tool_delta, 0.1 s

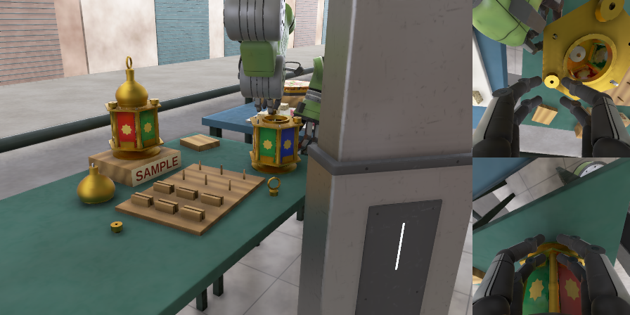R 190 380 1152, -31 93 -20, 54 0 -84, 17, tips 19 -17 147, 18 17 147, -18 17 147, -18 -17 147. L 96 256 1171, -10 99 5, -40 0 -92, 30, tips 19 23 146, 18 -23 147, -18 -23 147, -18 23 147. Base. Camera 422, 0 34 94, 100 0 0

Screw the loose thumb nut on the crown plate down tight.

R503502506500501500500t500500500i500500500m500506503r500498500 L501507501494500448501t500500500i500500500m500500500r500499500 B500500500
